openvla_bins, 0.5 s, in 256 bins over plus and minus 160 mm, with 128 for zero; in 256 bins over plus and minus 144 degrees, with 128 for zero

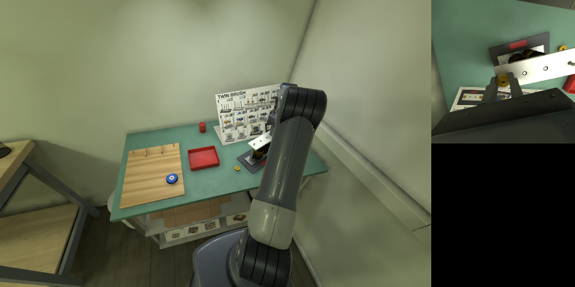R 302 -60 839, 0 70 71, -79 44 -43, 25. Base. Head -16 46. Camera 1543, 0 -69 -72

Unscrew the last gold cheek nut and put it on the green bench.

129 128 128 128 90 89 37 128 128 128 128 128
